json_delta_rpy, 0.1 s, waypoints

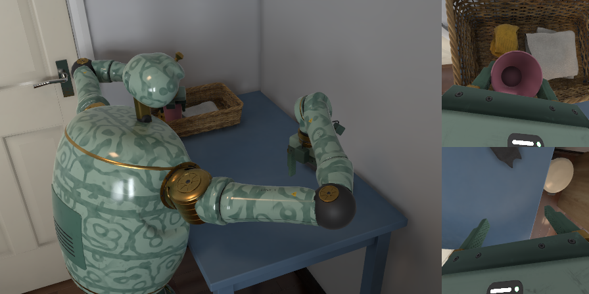R 450 -299 958, -1 0 -100, 3 -100 0, 110. L 489 415 898, 33 46 -82, 81 -58 0, 71. Base. Camera -359 -988 1707, 52 68 -52, 78 -63 -5

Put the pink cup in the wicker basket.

{"right": {"position": {"x": 0.1, "y": -0.2, "z": -1.0}, "rotation": {"roll": 0.6, "pitch": 0.0, "yaw": -0.1}}, "left": {"position": {"x": 0.0, "y": 0.0, "z": -18.0}, "rotation": {"roll": -0.2, "pitch": 0.0, "yaw": -0.1}, "grip": 0.55}, "base": {"forward": 0.2, "left": -0.1, "turn_left": 0.0}}
